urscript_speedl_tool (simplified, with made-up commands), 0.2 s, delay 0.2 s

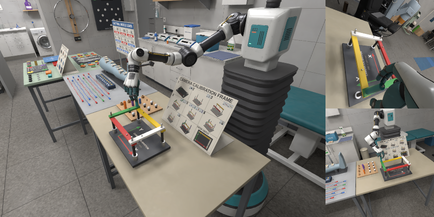R -173 465 915, 0 100 3, -17 3 -98, 42, tips 15 18 124, 24 76 125, 6 75 125, -10 40 66, -21 39 59. Base. Camera 1466, -2 52 86, 100 4 0

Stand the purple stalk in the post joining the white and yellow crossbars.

speedl(in_tool([-0.001, 0.000, -0.041, 0.00, 0.00, 0.00]), a=5)
rq_move(145)
set_thumb([0.000, 0.000, 0.000])
set_index([0.000, 0.000, 0.000])
set_middle([0.000, 0.000, 0.000])
set_ring([0.000, 0.000, 0.000])
set_little([0.000, 0.000, 0.000])
set_base([0.000, 0.000, 0.00])
